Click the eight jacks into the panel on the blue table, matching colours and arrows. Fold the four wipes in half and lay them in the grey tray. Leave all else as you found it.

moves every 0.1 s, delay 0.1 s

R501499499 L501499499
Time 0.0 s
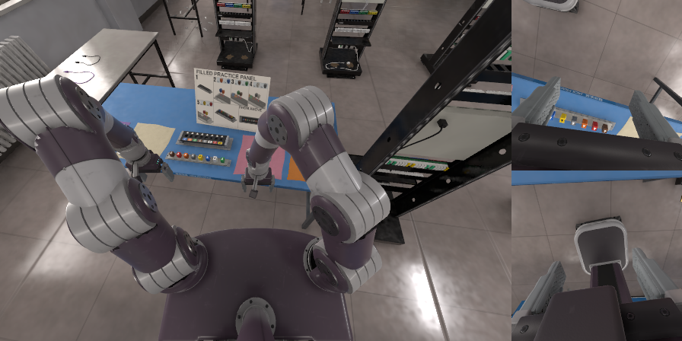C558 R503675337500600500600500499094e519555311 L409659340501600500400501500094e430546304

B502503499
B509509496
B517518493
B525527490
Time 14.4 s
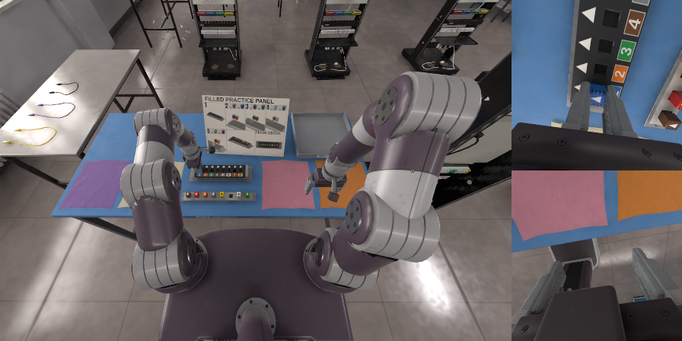C558 R562664329500600500600500499094e556543302 L432702376500600500499500400021e439586337

L501497499
hold
hold
L501497499500500500519
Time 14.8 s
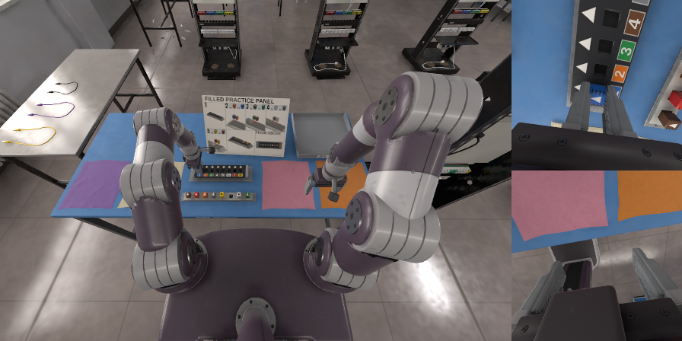C559 R562663329500600500600500499094e556542301 L432702375500600500499500400021e439586337

hold
hold
hold
hold
hold
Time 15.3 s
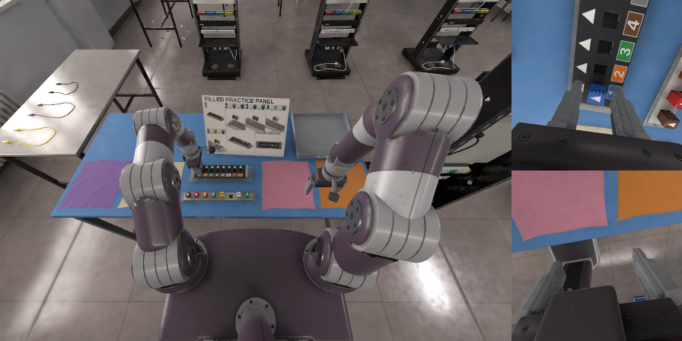C559 R562664329500600500600500499094e556543302 L432702376500600500499500400040e439586337

hold
L500493499
L501487498
L502485493
L504486486
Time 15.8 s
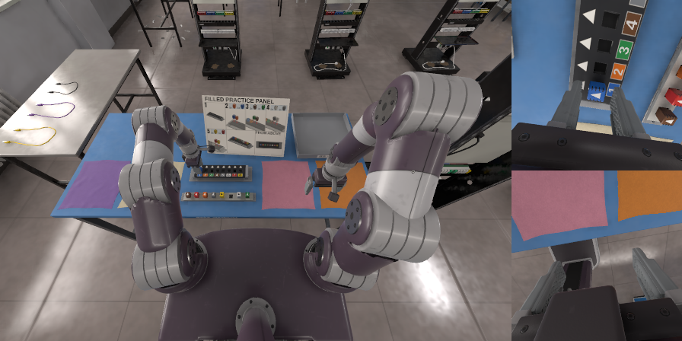C559 R562664329500600500600500499094e556543302 L432699375500600500499500400040e439584336

L506490478
L509496471
L510500466500500500500
L510500464
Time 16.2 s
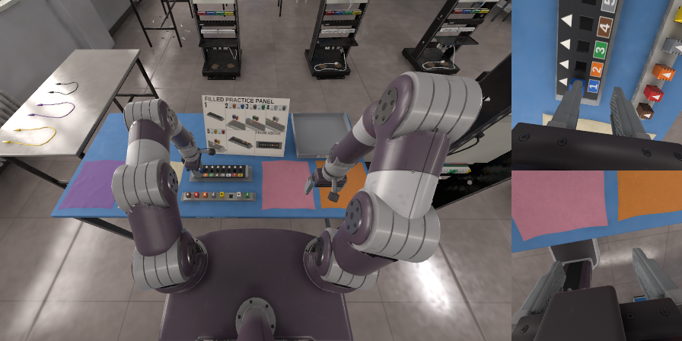C559 R562664329500600500600500499094e556543302 L435695367500600500499500400040e441576333

L511500464
L511500464
L510504467
L508510472
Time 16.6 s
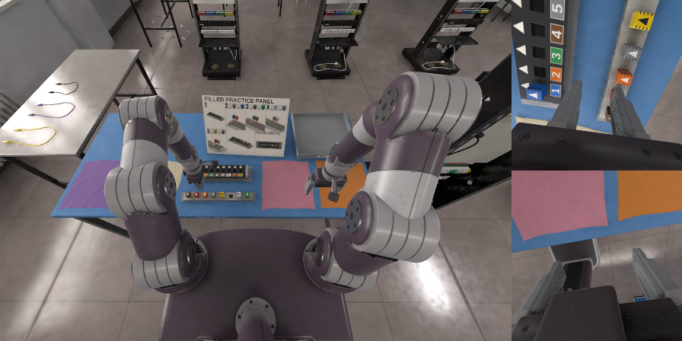C558 R562664329500600500600500499094e556543302 L440696350500600500499500400040e443571328

L505517482
L502521491
Re500500499 L501519497e498517511
L500514499
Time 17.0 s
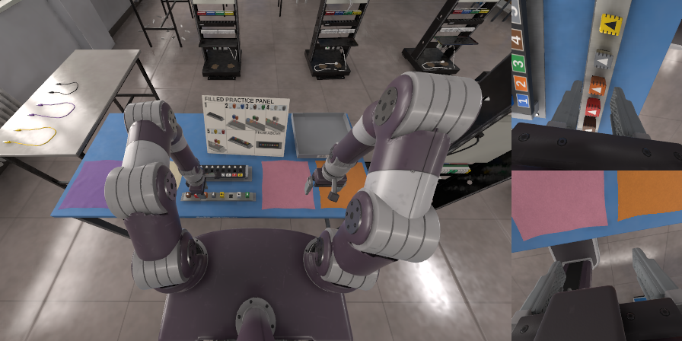C558 R562664329500600500600500499094e556543302 L441704343500600500499500400040e443578331

L500507499
hold
hold
L500499499500500500460
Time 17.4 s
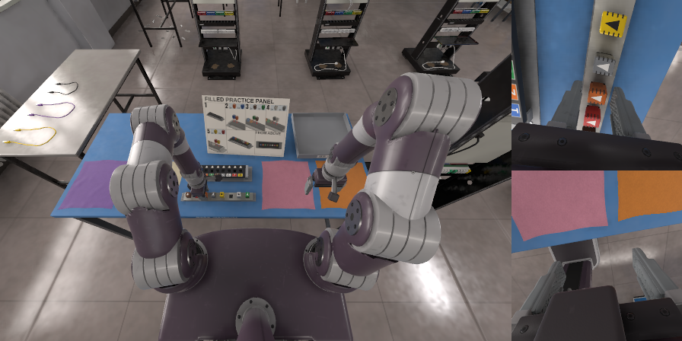C558 R562664329500600500600500499094e556543302 L441706343500600500499500400040e443579332

hold
hold
hold
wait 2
L500494499
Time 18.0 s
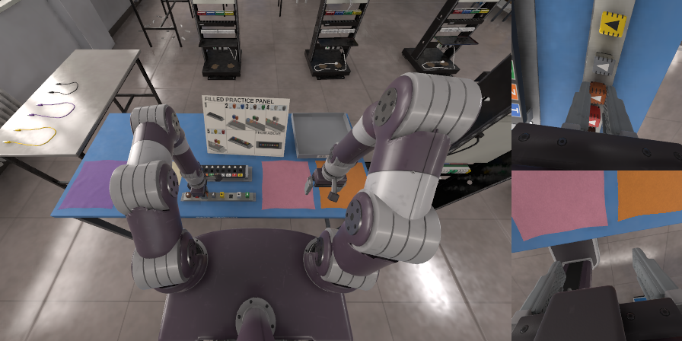C558 R562664329500600500600500499094e556543302 L441706343500600500499500400021e443579332

L500488499
L500483499
L500479500
L500476503
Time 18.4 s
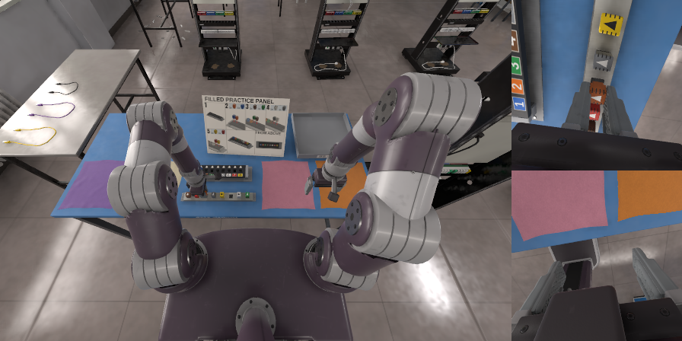C558 R562664329500600500600500499094e556543302 L441701343500600500499500400021e443573329

L500476508
L498481518
L497489526
L497495532
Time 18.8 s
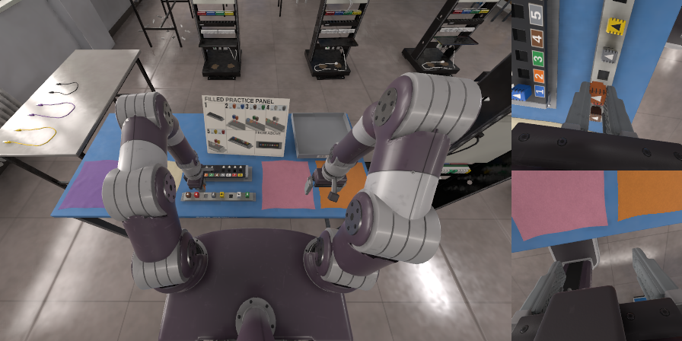C558 R562664329500600500600500499094e556543302 L441692350500600500499500400021e444568328

L497498534
L497499534
L497499532
L498499530
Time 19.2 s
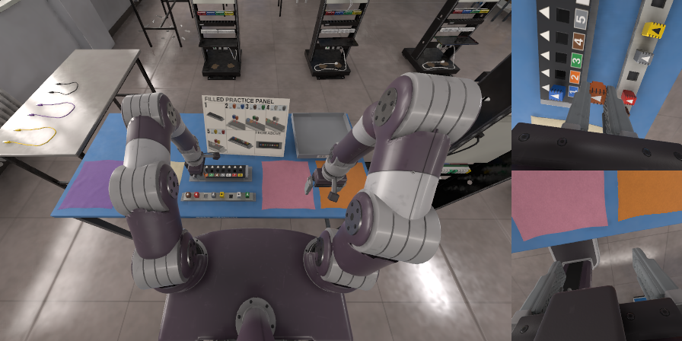C559 R562664329500600500600500499094e556543301 L440692364500600499499499400021e444573332

L498501527
L498508520
L499514512
L500514506
